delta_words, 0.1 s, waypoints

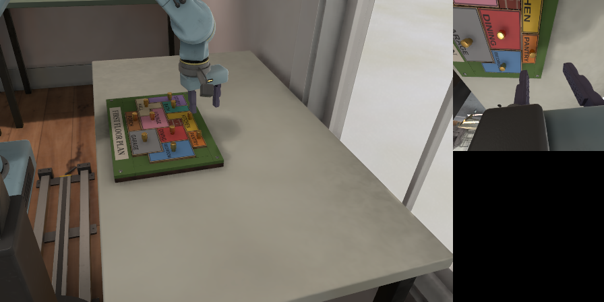R -56 422 794, 1 100 1, 84 -1 53, 51. Base. Camera 537, 2 57 82, 100 -4 0

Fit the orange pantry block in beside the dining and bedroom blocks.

R up 37 tipaway 0 open 21 B500500500
